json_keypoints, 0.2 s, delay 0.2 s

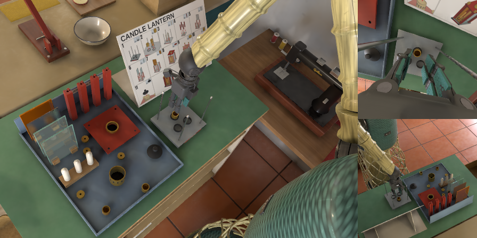R 610 -214 118, 1 0 -100, -15 -99 0, 34. Base. Camera 356 394 1056, 19 -50 -85, -79 -59 17
{"arm": {"points": [608.6, -214.5, 237.6, 614.3, -187.4, 117.7, 605.9, -241.1, 117.5]}, "base": [0.0, 0.0, 0.000]}

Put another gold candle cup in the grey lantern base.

{"arm": {"points": [607.5, -201.9, 333.8, 612.6, -174.8, 213.9, 604.3, -228.6, 213.7]}}
